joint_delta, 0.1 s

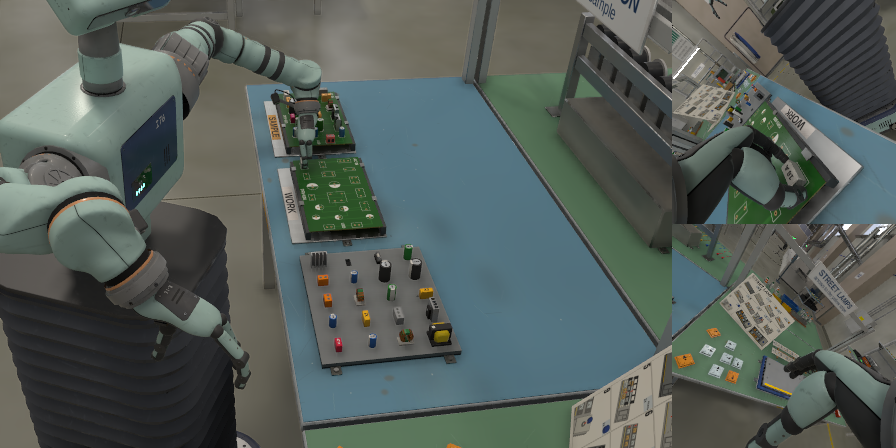R joints 54 131 -42 118 133 -62 33, 365 -433 423, 0 0 -100, 100 0 0, 81, tips 13 -10 103, 18 89 104, 3 90 105. L joints -34 73 9 73 151 -86 -90, 164 593 36, 0 0 -100, -41 91 0, 21, tips 13 -16 105, 13 -63 105, 5 -36 59. Torso joints 311. Base. Camera 635 -942 1040, -19 78 -60, 96 27 4

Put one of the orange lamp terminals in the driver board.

L491504508509503502505501t500500500i500500500m500500503 B500500500
